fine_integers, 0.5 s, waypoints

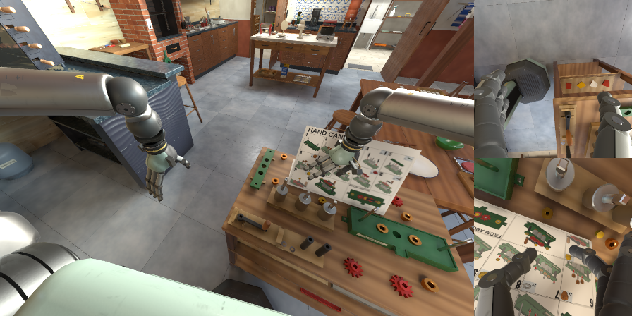R 605 -268 173, 0 0 -100, -25 97 0, 46, tips 0 -32 145, 23 99 132, 0 31 146, -23 101 131. L 413 315 223, 0 -1 -100, 94 -35 1, 126, tips 0 76 145, 23 -74 147, 0 -74 147, -23 -74 147. Base. Camera 134 18 678, 68 15 -72, 22 -98 0
60511,-26845,17350,-4004,31117,-2,4575,0,-3238,14473,2303,9896,13238,0,3107,14631,-2303,10084,13081,41330,31519,22258,25722,17905,5,12610,0,7574,14486,2303,-7404,14655,0,-7404,14655,-2303,-7404,14655,0,0,0

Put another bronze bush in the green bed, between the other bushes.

64007,-12449,19409,-12365,28861,-16,4633,0,-3288,14468,2303,10250,12903,0,3140,14621,-2303,10315,12856,41341,31594,22222,25721,17906,-14,12610,0,7574,14486,2303,-7404,14655,0,-7404,14655,-2303,-7404,14655,5,19,0
